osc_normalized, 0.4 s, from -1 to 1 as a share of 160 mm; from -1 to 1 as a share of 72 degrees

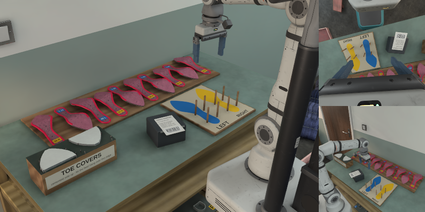R 409 -6 308, 0 0 -100, 0 100 0, 110. Base. Camera -503 854 833, 70 -49 -51, -57 -82 1

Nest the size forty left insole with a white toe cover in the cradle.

[0.002, 0.006, 0.000, 0.000, 0.000, 0.000, -1.00, 0.221, 0.015, 0.089]
